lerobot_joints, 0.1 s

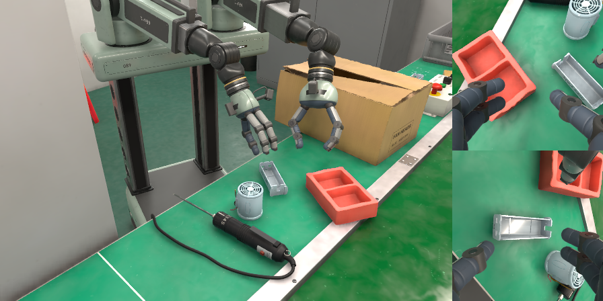R joints -20 78 13 -7 -42 26, 590 4 82, 58 12 -80, 81 -9 57, 75, tips 0 -47 146, 12 45 147, -12 45 147. L joints 2 83 87 28 -57 23, 668 99 111, 47 -37 -80, -77 -62 -17, 50, tips 0 34 146, 12 -33 147, -12 -33 147. Torso joints 607. Camera 1266 -422 575, -76 37 -53, 44 90 -1
{"right_j1.pos": -19.8, "right_j2.pos": 78.2, "right_j3.pos": 12.7, "right_j4.pos": -7.0, "right_j5.pos": -42.3, "right_j6.pos": 26.3, "right_grip.pos": 59, "right_thumb_x.pos": 0.0, "right_thumb_y.pos": -46.6, "right_thumb_z.pos": 145.6, "right_index_x.pos": 11.5, "right_index_y.pos": 45.4, "right_index_z.pos": 146.6, "right_middle_x.pos": -11.5, "right_middle_y.pos": 45.4, "right_middle_z.pos": 146.6, "left_j1.pos": 2.3, "left_j2.pos": 83.1, "left_j3.pos": 87.2, "left_j4.pos": 27.8, "left_j5.pos": -56.7, "left_j6.pos": 23.3, "left_grip.pos": 39, "left_thumb_x.pos": 0.0, "left_thumb_y.pos": 33.9, "left_thumb_z.pos": 145.8, "left_index_x.pos": 11.5, "left_index_y.pos": -33.2, "left_index_z.pos": 146.7, "left_middle_x.pos": -11.5, "left_middle_y.pos": -32.8, "left_middle_z.pos": 146.5, "t1.pos": 607.5}

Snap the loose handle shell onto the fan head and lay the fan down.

{"right_j1.pos": -15.0, "right_j2.pos": 78.9, "right_j3.pos": 17.9, "right_j4.pos": 2.2, "right_j5.pos": -42.4, "right_j6.pos": -9.4, "right_grip.pos": 60, "right_thumb_x.pos": 0.0, "right_thumb_y.pos": -47.5, "right_thumb_z.pos": 145.4, "right_index_x.pos": 11.5, "right_index_y.pos": 46.5, "right_index_z.pos": 146.6, "right_middle_x.pos": -11.5, "right_middle_y.pos": 46.5, "right_middle_z.pos": 146.6, "left_j1.pos": 0.8, "left_j2.pos": 83.1, "left_j3.pos": 80.6, "left_j4.pos": 25.4, "left_j5.pos": -56.0, "left_j6.pos": 5.3, "left_grip.pos": 39, "left_thumb_x.pos": 0.0, "left_thumb_y.pos": 33.9, "left_thumb_z.pos": 146.0, "left_index_x.pos": 11.5, "left_index_y.pos": -33.3, "left_index_z.pos": 146.7, "left_middle_x.pos": -11.5, "left_middle_y.pos": -32.7, "left_middle_z.pos": 146.6, "t1.pos": 607.5}
